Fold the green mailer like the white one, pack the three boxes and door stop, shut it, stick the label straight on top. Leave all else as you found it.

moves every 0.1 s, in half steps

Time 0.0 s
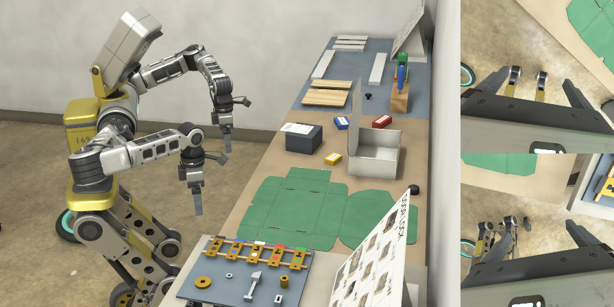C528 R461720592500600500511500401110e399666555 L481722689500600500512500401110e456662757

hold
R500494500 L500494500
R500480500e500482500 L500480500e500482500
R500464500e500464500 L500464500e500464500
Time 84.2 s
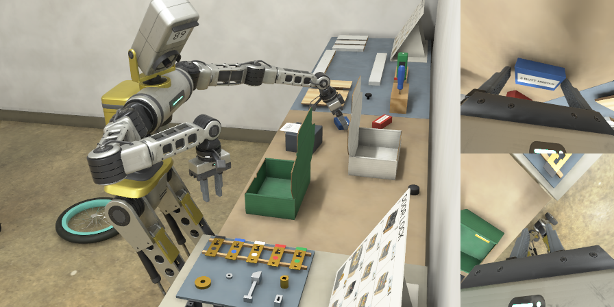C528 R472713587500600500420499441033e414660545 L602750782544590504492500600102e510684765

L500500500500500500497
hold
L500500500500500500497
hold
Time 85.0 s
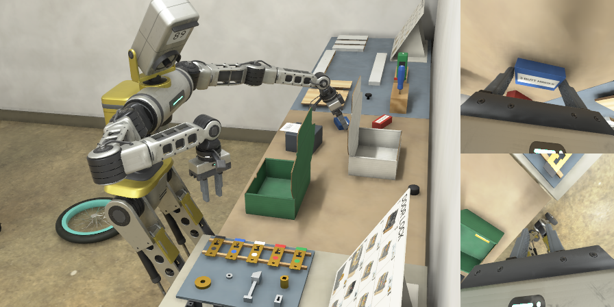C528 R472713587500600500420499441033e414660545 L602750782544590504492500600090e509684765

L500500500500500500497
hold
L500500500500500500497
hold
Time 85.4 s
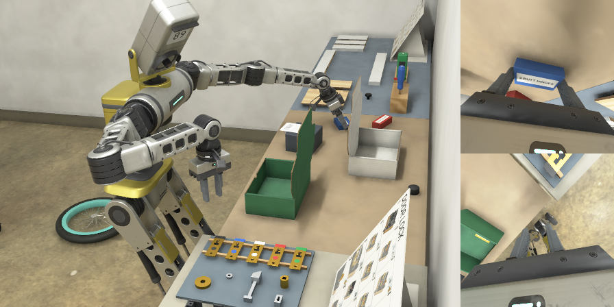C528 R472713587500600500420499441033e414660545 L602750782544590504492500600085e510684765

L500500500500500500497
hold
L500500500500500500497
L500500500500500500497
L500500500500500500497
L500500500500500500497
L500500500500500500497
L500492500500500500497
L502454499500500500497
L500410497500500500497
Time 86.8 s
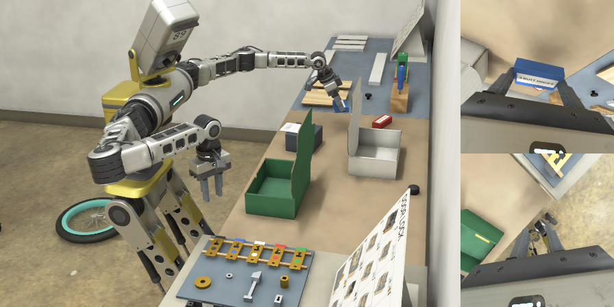C528 R472713587499600500420499441033e414660545 L596727771544590497508499600084e502673776

L436492389500552500497
L433500383500554500497e468490530
L432500382498554501497
L432500382498554501497
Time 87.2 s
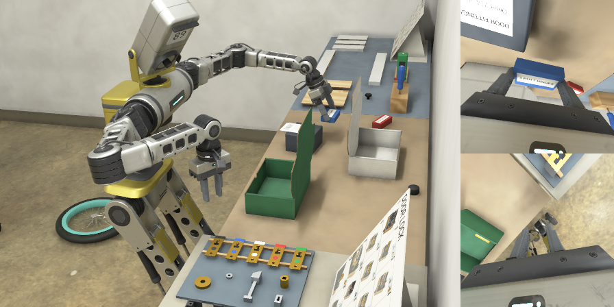C528 R472713587499600500420499441033e414660545 L582727746539590481547499589084e494671784

L430500383498556501497
L432500384498556501497
L430500383498556501497
L430500383498554501500
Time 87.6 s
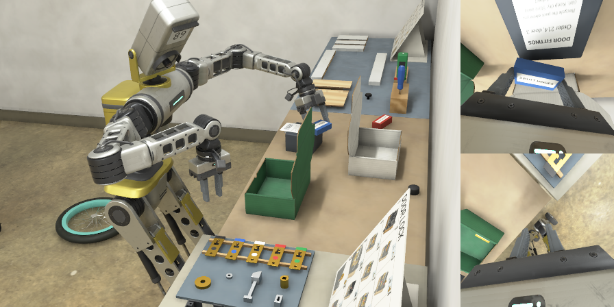C528 R472713587499600500420499441033e414660545 L567727721527590467579499562084e494672784

L430498386499554498500
L429498387499554498500e529502475
L427500388498554501500e538500464
L430498389498554501500e541504459
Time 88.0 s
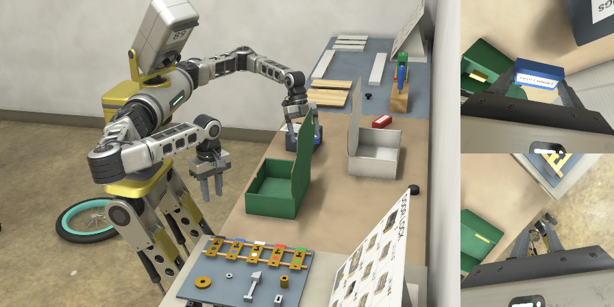C528 R472713587500600500420499441033e414660545 L551727696511590458597500525084e500673778

L429500390500554500500e546504449
L429500390500554500500
L429498390500554500500
L430502394498550501500
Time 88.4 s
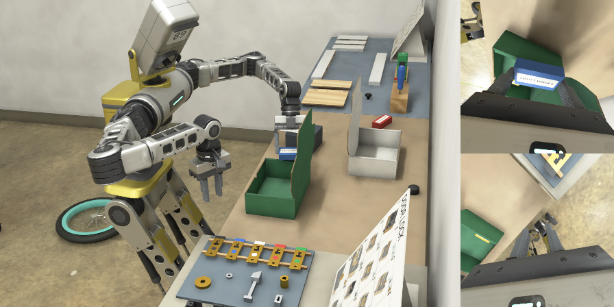C528 R472713587499600500420499441033e414660545 L537727675496590457599500489084e511675765

L446528420498540501500
L467556449500526500500
L485576476500512500500
L495582494
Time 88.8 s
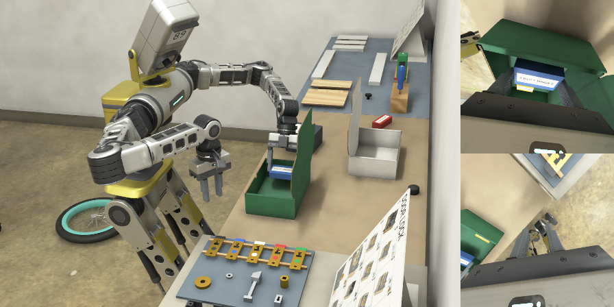C528 R472713587500600500420499441033e414660545 L528741662486590459595500467084e516681753

L501570502
L503552503500500500497
L500528500500500500497
hold
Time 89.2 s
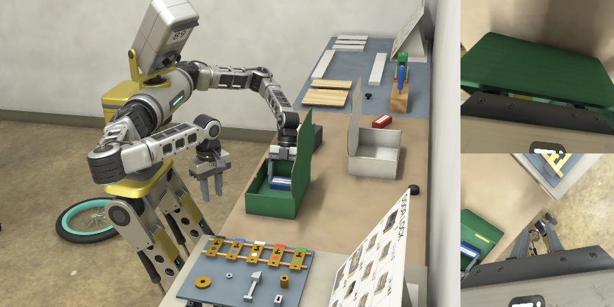C528 R472713587500600500420499441033e414660545 L529750662486590459594500467084e515686752

hold
hold
hold
L500498500500500500500
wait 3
R518448500494472487507 L500500500500500500510
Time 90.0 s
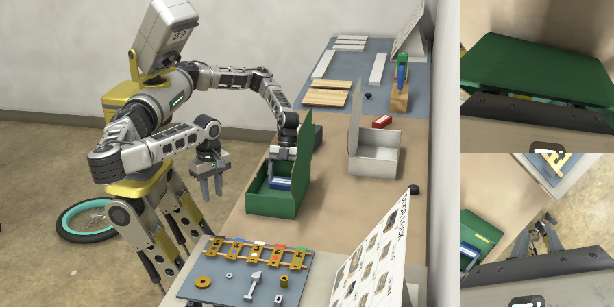C528 R473712587500600499421500439033e414660545 L529750662486590459594500467084e515686752

R537396500488442476514
R543376500485432473500
R545378500484432472508 L501494502
R544378502484432472500e508462509 L501456504
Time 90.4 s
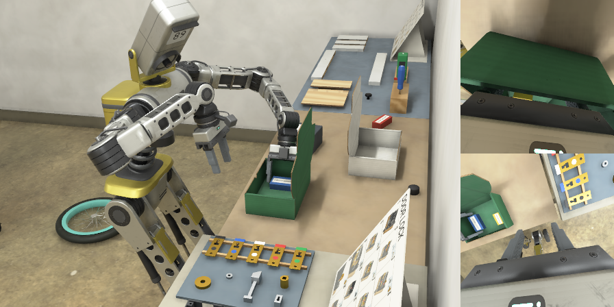C528 R482685587524597494462504408055e415654546 L529748662486590459594500467094e515686752

R539386503483436475500e508464509 L502416511
R524428503490460485500e507480505 L501396520503510495500
R510476502e503494500 L501396528505524488497
L497406542509542479500
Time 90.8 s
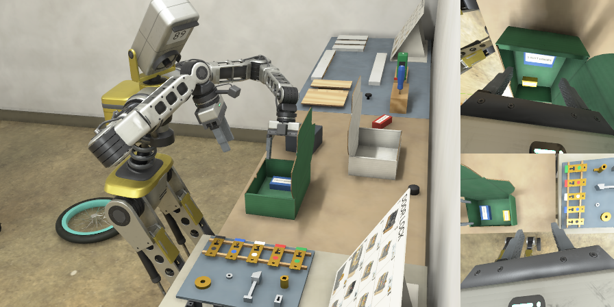C528 R487672587534594495485500401055e417649548 L529726667487592463589494456091e515676756

R500502500500500500500 L493416556512558471497
L493422562514566467497
L496422562515568466497
L496422559515568466497
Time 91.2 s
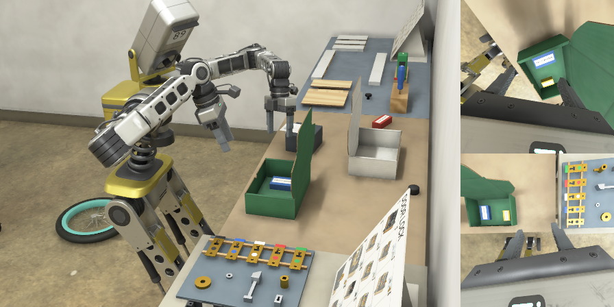C528 R487673587534594495486500401055e417649548 L528708681497597477554482418085e513667762

L496420559515568466497
L497420561515568466497
L497420558514568467497
L499420557514568467497e471472533
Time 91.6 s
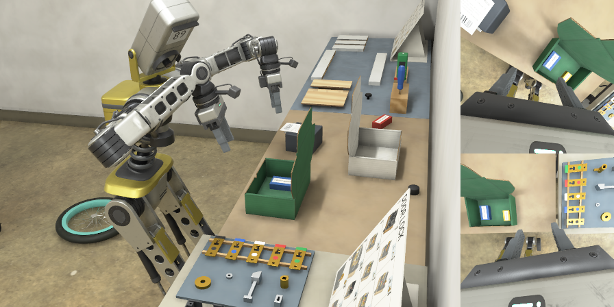C528 R486673587534594495485500401055e417649548 L527691694513598485502484401079e508660769

L499420557515568466497e466470534
L497418555515566466497
L496424551514562470497
L498454531510540481497
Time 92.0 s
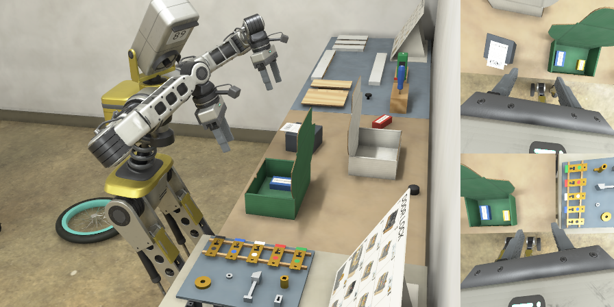C528 R486673587534594495485500401055e417649548 L526674705530594484454499411073e500655776

L501486510505514493497
R502500499 L502500499502502499497
L502502499500498500497
L500500500498498501497
